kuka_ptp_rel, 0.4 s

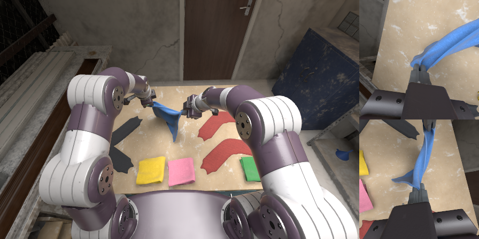R joints -11 -6 64 73 48 28 -121, 504 -22 1029, 39 43 -81, 91 -5 41, 3. L joints -4 18 36 76 -4 24 -66, 583 156 1015, 43 0 -90, -87 -27 -42, 4. Torso joints 727. Base. Head 0 52. Camera 18 0 1596, 62 0 -79, 0 -100 0

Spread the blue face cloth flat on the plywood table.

R: PTP_REL {A1 0.31, A2 4.28, A3 -5.07, A4 -4.16, A5 -6.41, A6 -1.40, A7 2.24}
R: GRIP(0.4)
L: PTP_REL {A1 0.37, A2 -3.52, A3 0.25, A4 0.59, A5 -2.80, A6 -2.80, A7 11.93}
L: GRIP(1.7)
